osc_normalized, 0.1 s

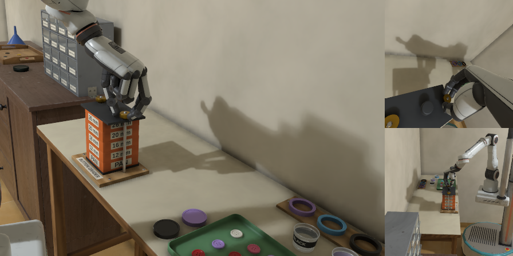R 403 374 995, 0 0 -100, 84 -54 0, 19, tips 19 47 176, 35 86 178, 9 88 178, -14 60 79, -31 59 72. Base. Camera 179 -520 1331, 40 84 -38, 92 -39 9

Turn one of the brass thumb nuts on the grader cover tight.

[0.000, 0.000, 0.000, -0.002, 0.001, -0.109, 0.95, 0.008, 0.000, 0.000, -0.001, -0.007, -0.007, 0.000, 0.000, 0.000, 0.000, 0.000, 0.000, 0.000, 0.000, 0.000, 0.000, 0.000, 0.000]
